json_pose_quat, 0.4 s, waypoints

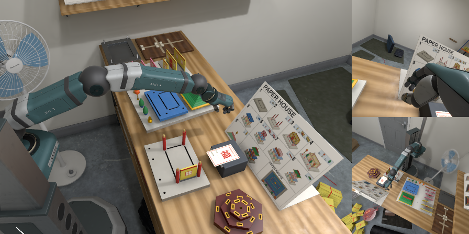R 272 -769 147, 26 -5 -96, -8 -100 3, 16, tips 15 32 124, 24 62 126, 7 63 125. Base. Camera -524 -532 928, 70 -3 -72, -4 -100 1
{"arm": {"position": [0.272, -0.769, 0.147], "rotation": [0.020, 0.990, -0.040, 0.131], "gripper": 0.016, "thumb": [0.015, 0.032, 0.124], "index": [0.024, 0.062, 0.126], "middle": [0.007, 0.063, 0.125]}, "base": [0.000, 0.000, 0.000]}

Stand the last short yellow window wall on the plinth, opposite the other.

{"arm": {"position": [0.275, -0.769, 0.147], "rotation": [0.021, 0.991, -0.041, 0.130], "thumb": [0.015, 0.031, 0.124]}, "base": [0.029, 0.001, 0.101]}
